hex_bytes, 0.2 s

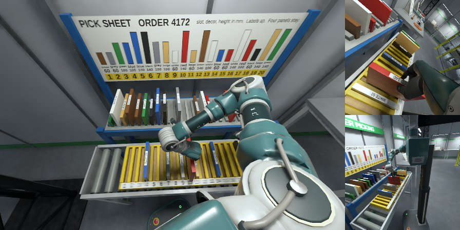R 92 622 235, 2 100 0, 100 -2 4, 4, tips 15 34 124, 16 60 125, 6 45 63, -10 43 56, -22 42 51. Base. Head -26 52. Camera 1578, 0 79 61, 100 0 0

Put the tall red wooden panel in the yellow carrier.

7FE802885800800800FFF800800800800800800800800800800800800800800800800800800800800
